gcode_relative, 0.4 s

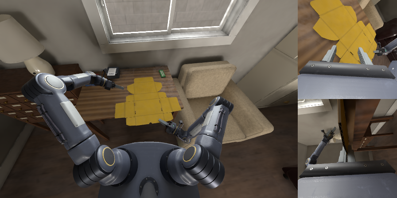R 363 -89 762, 56 83 1, 0 2 -100, 3. L 586 228 906, 19 -75 -64, -63 -59 50, 64. Base. Head 0 54. Camera 46 0 1505, 58 0 -81, 0 -100 0

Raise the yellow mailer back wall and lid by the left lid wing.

T1 G91 G1 X-1.2 Y-0.5 Z6.3 A9.3 B1.3 C-0.1 S0.1
T2 G91 G1 X43.9 Y31.8 Z0.9 A-14.1 B20.6 C15.7 S63.9
